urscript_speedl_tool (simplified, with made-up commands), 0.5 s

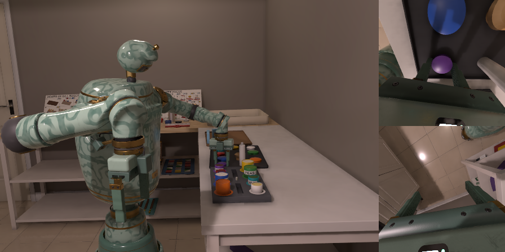R -136 298 661, 1 100 -1, 27 0 96, 110. L 140 473 1486, 0 100 0, 96 0 -29, 47. Base. Camera 490, -1 19 98, 100 4 0

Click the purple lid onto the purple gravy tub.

right: speedl(in_tool([0.000, 0.000, 0.000, 0.00, 0.00, 0.00]), a=5)
right: rq_move(0)
left: speedl(in_tool([-0.001, 0.000, -0.046, 0.00, 0.00, 0.00]), a=5)
left: rq_move(170)
set_base([0.000, 0.000, 0.000])
